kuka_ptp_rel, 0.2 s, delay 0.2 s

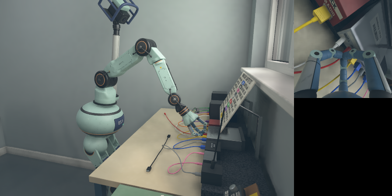R joints 12 46 102 -25 -16 78, 635 -111 43, 65 -3 -76, 34 -88 33, 0, tips 0 -9 133, 5 3 130, -7 6 134. Torso joints 286. Base. Camera 692 -1206 487, -32 92 -21, 95 32 -3

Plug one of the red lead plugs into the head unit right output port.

PTP_REL {A1 -0.07, A2 0.33, A3 -0.79, A4 -0.62, A5 0.48, A6 0.69}
GRIP(0.0)
SET_base({forward -0.3, left 0.0, turn_left -0.01})
